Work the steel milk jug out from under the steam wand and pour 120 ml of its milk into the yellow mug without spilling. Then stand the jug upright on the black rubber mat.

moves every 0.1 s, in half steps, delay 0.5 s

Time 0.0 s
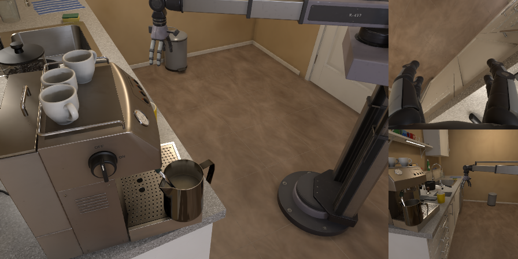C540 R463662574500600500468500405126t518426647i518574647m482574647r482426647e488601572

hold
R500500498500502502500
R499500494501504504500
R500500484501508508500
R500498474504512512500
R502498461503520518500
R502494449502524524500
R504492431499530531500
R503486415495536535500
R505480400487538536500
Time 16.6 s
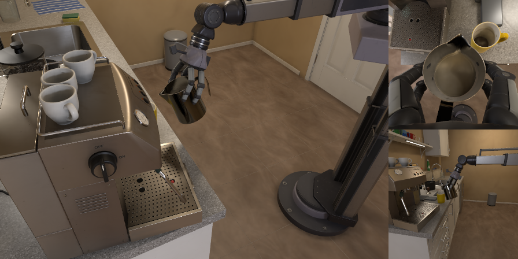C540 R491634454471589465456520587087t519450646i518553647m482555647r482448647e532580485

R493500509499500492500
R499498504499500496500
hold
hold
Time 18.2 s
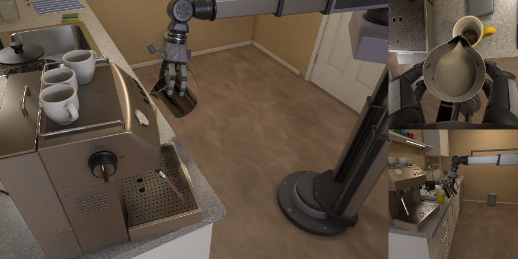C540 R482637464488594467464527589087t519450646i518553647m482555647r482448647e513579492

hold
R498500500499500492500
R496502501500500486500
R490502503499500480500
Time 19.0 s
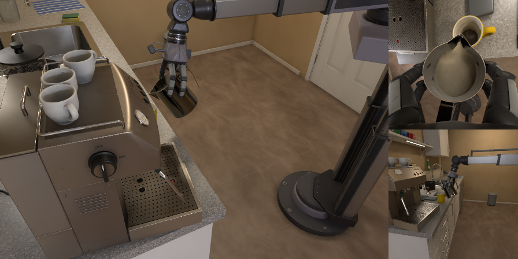C540 R481637463491594466465529589087t519450646i518553647m482555647r482448647e510579492

R496498503500500490500
R500498500499500492500
R500498500499500494500
R500498502499500496500
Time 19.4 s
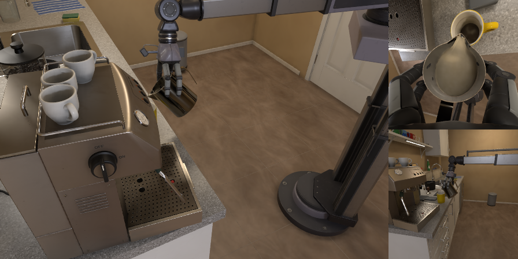C540 R480638464503594467469532589087t519450646i518553647m482555647r482448647e502579492

R500498502499500496500
R500498502499500496500
R498498500501500496500
R498498500501500496500
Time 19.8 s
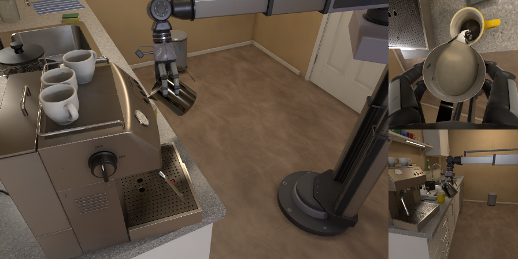C540 R479637464510594467471535589087t519450646i518553647m482555647r482448647e497579492

R500498500499500496500
R500496502499500496500
R500496502499500496500
R498498500499500496500
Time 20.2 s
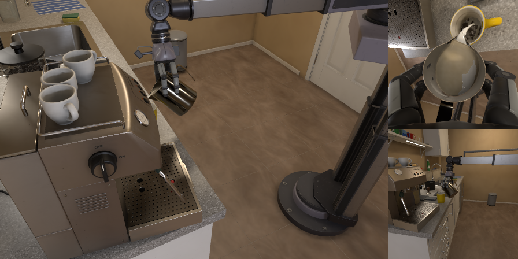C540 R479637464512593466472536589087t519450646i518553647m482555647r482448647e496580492

R500498500499500496500
R500498502499500496500
R500498502499500496500
R500498500501500494500
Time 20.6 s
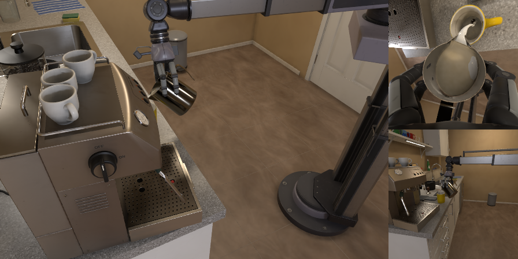C540 R479637464514593466473536589087t519450646i518553647m482555647r482448647e494580492

R500498500
R498498500499500496500
R498496502499500496500
R498496502499500496500
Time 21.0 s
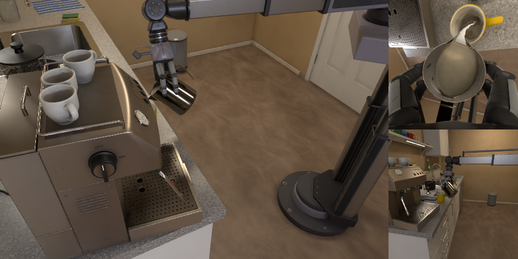C540 R478637464515593466474537589087t519450646i518553647m482555647r482448647e493580492

R500498502499500496500
R500498500499500496500
R500496500499500496500
R498498502499500496500
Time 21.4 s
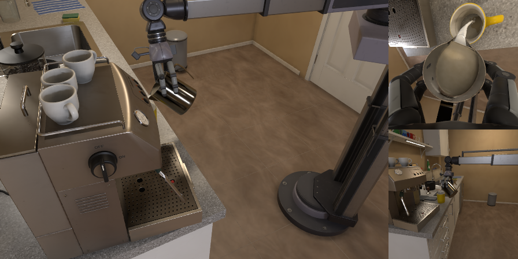C540 R478637464518593467475537589087t519450646i518553647m482555647r482448647e491580492

R498498502501500496500
R500498500501500496500
R500496500499500496500
R500496502499500496500
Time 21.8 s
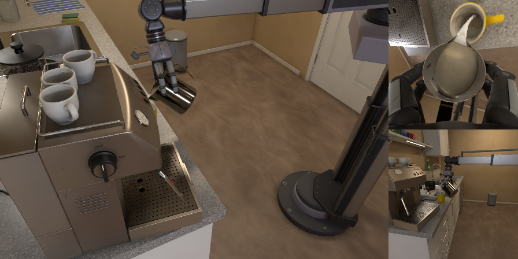C540 R478636464520592466475538589087t519450646i518553647m482555647r482448647e490580492

R498496502499500496500
hold
R500498500
R504500501501500504500
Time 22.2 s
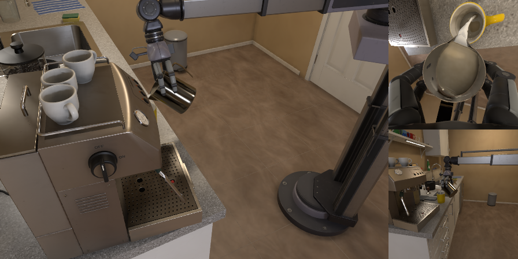C540 R478636464521592467476538589087t519450646i518553647m482555647r482448647e489580492

R506504501500500510500
R510506500501500518500
R512506500500500526500
R514504500501500532500
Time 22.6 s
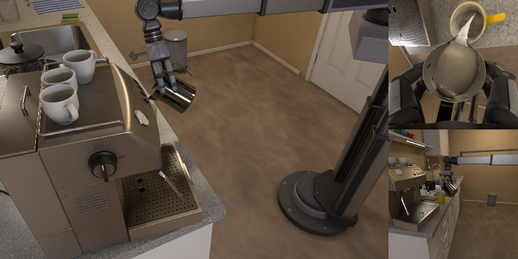C540 R478636464523591466477539589087t519450646i518553647m482555647r482448647e488580492

R514502500501500534500
R510498500499500522500
R502500502499500508500
hold
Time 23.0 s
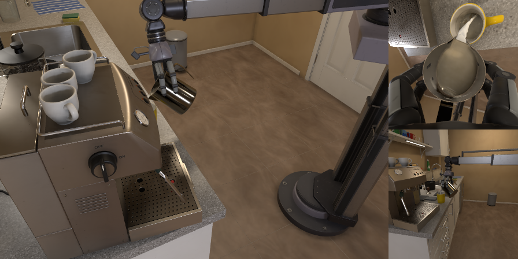C540 R478637464516593466474537589087t519450646i518553647m482555647r482448647e492580492

hold
hold
hold
hold
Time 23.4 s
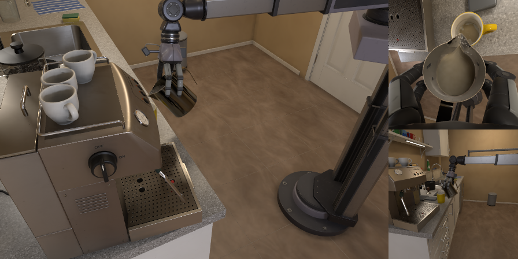C540 R480637464496594467467530589087t519450646i518553647m482555647r482448647e506579492

hold
hold
hold
hold
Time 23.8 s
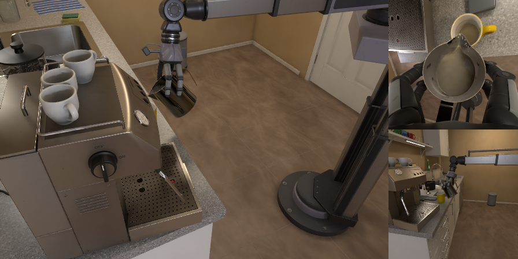C540 R480638464496594467466530589087t519450646i518553647m482555647r482448647e507580492

hold
hold
hold
hold
